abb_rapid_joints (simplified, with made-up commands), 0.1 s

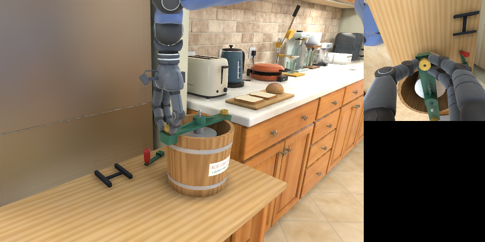R joints -10 124 10 109 -76 30 157, 586 -620 241, -1 1 -100, 78 -62 -1, 18, tips 0 -23 177, 15 18 177, -15 18 178. Torso joints 492. Base. Camera 290 38 513, 34 -88 -34, -93 -37 2
MoveAbsJ [-10.3,123.7,9.8,109.0,-76.3,30.5,157.2], v10, fine, tool0;
g_MoveTo 18.1;
Set_thumb [0.0,-22.7,176.9];
Set_index [15.2,17.8,177.3];
Set_middle [-15.2,18.1,178.3];
Set_torso [492.3];
Set_base [0.0,0.0,0.0];

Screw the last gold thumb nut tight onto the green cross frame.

MoveAbsJ [-9.8,124.3,8.9,109.0,-75.5,30.9,147.3], v40, fine, tool0;
g_MoveTo 23.3;
Set_thumb [0.0,-25.6,176.9];
Set_index [15.2,21.3,177.3];
Set_middle [-15.2,21.6,178.3];
Set_torso [490.9];
